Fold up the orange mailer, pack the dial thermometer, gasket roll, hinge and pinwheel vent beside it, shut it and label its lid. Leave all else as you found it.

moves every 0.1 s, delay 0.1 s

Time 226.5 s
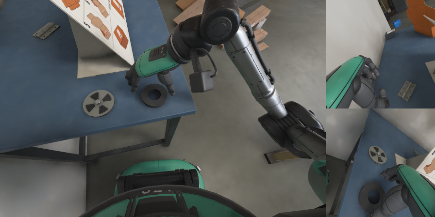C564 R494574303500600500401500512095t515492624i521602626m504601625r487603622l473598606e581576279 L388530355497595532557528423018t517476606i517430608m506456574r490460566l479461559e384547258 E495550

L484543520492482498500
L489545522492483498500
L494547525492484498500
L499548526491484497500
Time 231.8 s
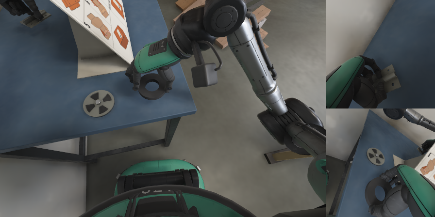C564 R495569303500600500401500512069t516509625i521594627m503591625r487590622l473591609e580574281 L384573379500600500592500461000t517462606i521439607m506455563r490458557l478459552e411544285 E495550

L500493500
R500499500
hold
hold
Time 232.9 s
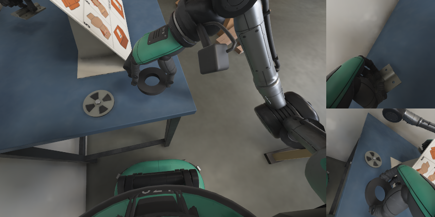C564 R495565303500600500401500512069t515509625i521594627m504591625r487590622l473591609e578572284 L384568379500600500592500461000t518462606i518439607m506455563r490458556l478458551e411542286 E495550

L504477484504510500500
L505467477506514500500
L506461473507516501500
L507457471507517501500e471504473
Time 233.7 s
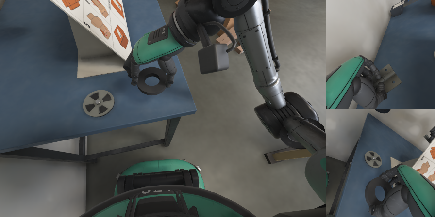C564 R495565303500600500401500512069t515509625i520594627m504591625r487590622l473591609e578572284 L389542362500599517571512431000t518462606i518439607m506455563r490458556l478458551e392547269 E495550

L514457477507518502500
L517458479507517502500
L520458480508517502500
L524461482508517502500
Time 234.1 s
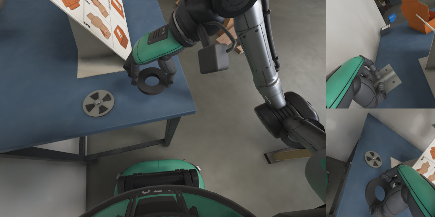C564 R495565303500600500401500512069t515509625i520594627m504591625r487590622l473591609e578572284 L395524353503596527551522417000t518462606i518439607m506455563r490458556l478458551e388545264 E495550

L527464485508517502500
L531468487509517502500e500495502
L535471489509517502500
L539476490509517502500
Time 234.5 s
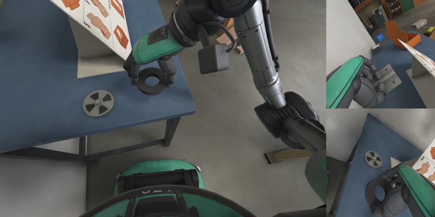C564 R495565303500600500401500512069t515509625i520594627m504591625r487590622l473591609e578572284 L407509347507592538527534410000t518462606i518439607m506455563r490458556l478458551e387543264 E495550

Rt499539491i499488501r501495500 L543481492509516502500
L546486493509516502500
L549490494509516502500
L551494495510517502500
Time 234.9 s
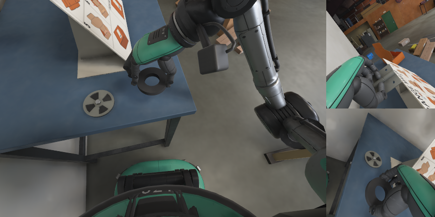C564 R495565303500600500401500512069t514509624i520595627m504591625r487590622l473591609e578572284 L425501343514587547504547412000t518462606i518439607m506455563r490458556l478458551e390544268 E495550

L552497495509517502500
L553500494509516502500
L553502494509516501500
L552504494508516502500
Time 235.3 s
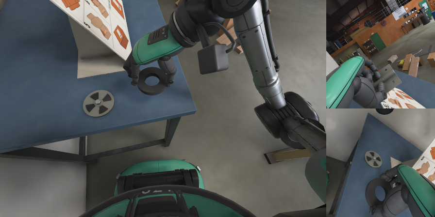C564 R495565303500600500401500512069t514509624i520595627m504591625r487590622l473591609e578572284 L448499342524581554481559421000t518462606i518439607m506455563r490458556l478458551e396547273 E495550

L549505494507516502500
Rt502539491 L540504495506513501500
L529504496505509500500
L515502498503505500500
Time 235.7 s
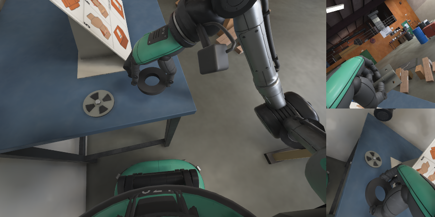C564 R495565303500600500401500512069t514509624i520595627m504591625r487590622l473591609e578572284 L469501340534575556463566434000t518462607i518439607m506455563r490458556l478458551e403552276 E495550

L504500499
hold
hold
B500498501
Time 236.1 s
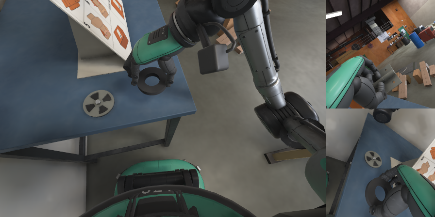C564 R495565303500600500401500512069t514509624i520595627m504591625r487590622l473591609e578572284 L474502339536574557460567438000t518462607i518439607m506455563r490458556l478458551e404553277 E495550

B499492506
B499484514
B498476522
B498469528
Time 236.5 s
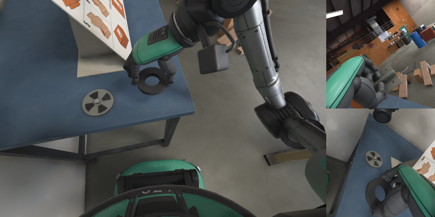C564 R495565303500600500401500512069t514509624i520595627m504591625r487590622l473591609e579572284 L473502339536574557461567438000t518462607i518439607m506455563r490458556l478458551e405553277 E495550

B498462534
B498455540
B497449546
B497445550
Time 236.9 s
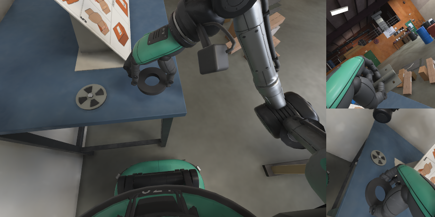C564 R495565303500600500401500512069t514509624i520595627m504591625r487590622l473591609e578572284 L473502339536574557460567438000t518462607i518439607m506455563r490458556l478458551e404553277 E495550

B498441553
B498438555
B498436557
Rt503539491i499489501 B497436558
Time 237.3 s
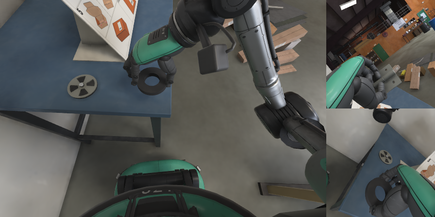C564 R495565303500600500401500512069t514509624i520595627m504591625r487590622l473591609e578572284 L473502339536574557460567438000t518462607i518439607m506455563r490458556l478458551e404553277 E495550

B497436558
B498437556
B498439554
B498443551
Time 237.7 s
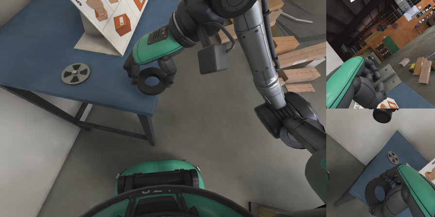C564 R495565303500600500401500512069t516509625i520595627m504591625r487590622l473591609e578573284 L473502339536574557460567438000t518462607i518439607m506455563r490458556l478458551e404553277 E495550

B497448547
B497453543
B498459537
B498466531
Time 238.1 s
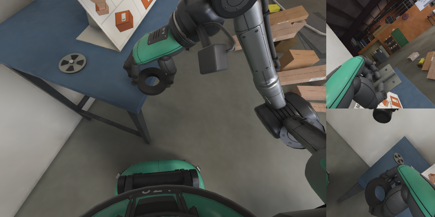C564 R495565303500600500401500512069t516509625i520595627m504591625r487590622l473591609e577572284 L473502339536574557460567438000t518462607i518439607m506455563r490458556l478458551e404553277 E495550

B498474524
B499481517
B499489510
hold
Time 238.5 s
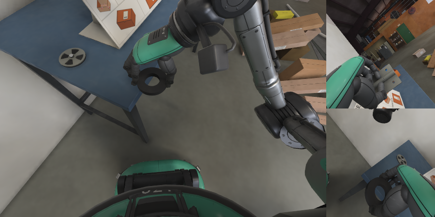C564 R495565303500600500401500512069t516509625i520595627m504591625r487590622l473591609e577573284 L473502339536574557460567438000t518462607i518439607m506455563r490458556l478458551e403553277 E495550

hold
hold
hold
Rt500539491
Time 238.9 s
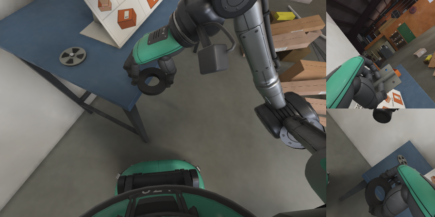C564 R495565303500600500401500512069t516509625i520595627m504591625r487590622l473591609e578573284 L473502339536574557460567438000t518462607i518439607m506455563r490458556l478458551e404553277 E495550

hold
hold
hold
hold
B502497502
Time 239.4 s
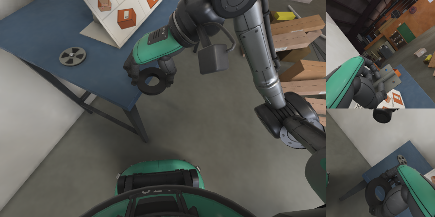C564 R495565303500600500401500512069t515509625i520595627m504591625r487590622l473591609e578572284 L473502339536574557460567438000t518462607i518439607m506455563r490458556l478458551e404553277 E495550

B505493504
B508488506
B511484508
B514479510
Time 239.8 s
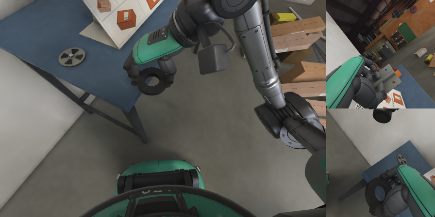C564 R495565303500600500401500512069t515509625i520595627m504591625r487590622l473591609e578573284 L473502339536574557460567438000t518462607i518439607m506455563r490458556l478458551e404553277 E495550

B516475512
B519472514
B522469516
B524465518
